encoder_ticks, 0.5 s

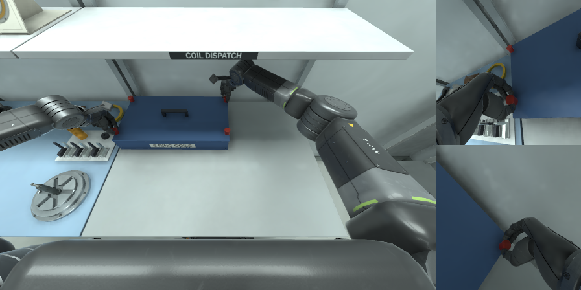R joints 79 11 -79 53 56 -54 32, 682 -40 99, 3 2 -100, 97 26 3, 16, tips 14 31 123, 25 62 125, 6 63 125, -10 43 56, -22 42 51. L joints 106 78 -120 106 54 -51 65, 473 443 99, 0 -3 -100, -94 -35 1, 16, tips 14 -31 124, 24 -63 125, 5 -62 124, -10 -43 56, -22 -42 51. Torso joints 295. Base. Head 0 54. Camera 80 2 574, 55 0 -83, 0 -100 0
2945,2176,1148,2649,2683,1434,2412,16,14,31,123,25,62,125,6,63,125,-10,43,56,-22,42,51,3252,2938,678,3256,2665,1471,2786,16,14,-31,124,24,-63,125,5,-62,124,-10,-43,56,-22,-42,51,295,0,0,2048,2048,2666

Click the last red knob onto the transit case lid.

2958,2188,1134,2669,2697,1427,2423,1,18,61,111,21,47,119,5,48,118,-11,43,57,-21,42,51,3259,2944,684,3266,2674,1456,2777,1,18,-61,112,22,-48,120,5,-49,119,-10,-43,56,-22,-42,51,297,0,0,2048,2048,2666
